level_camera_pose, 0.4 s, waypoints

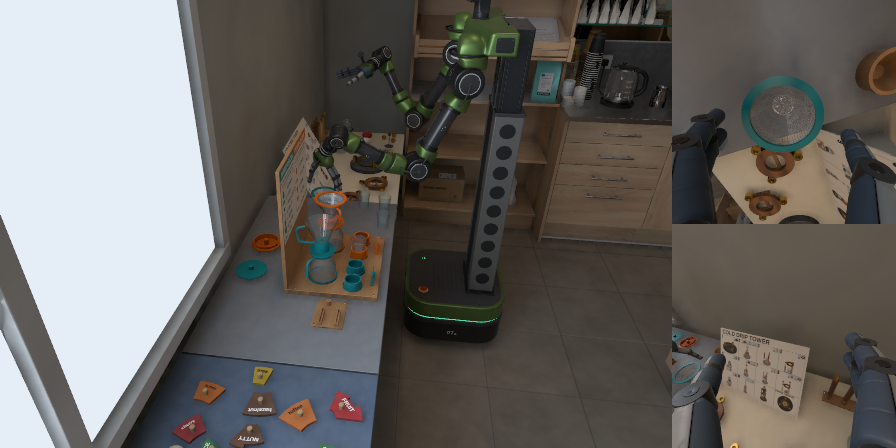R 33 678 2416, -90 34 -26, -28 0 96, 126, tips 0 -75 146, 12 74 147, -12 74 147. L -56 965 1901, 0 100 1, -83 0 55, 126, tips 0 73 146, 12 -71 147, -12 -71 147. Base. Camera 1075, 0 52 85, 100 1 0
R508669854410534474472500596126t500500500i500500500m500500500 L486741725500600501417500555126t500500500i500500500m500500500 B500500500

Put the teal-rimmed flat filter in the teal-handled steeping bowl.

L486750725500600500417500555117t500493502i500507502m500506502
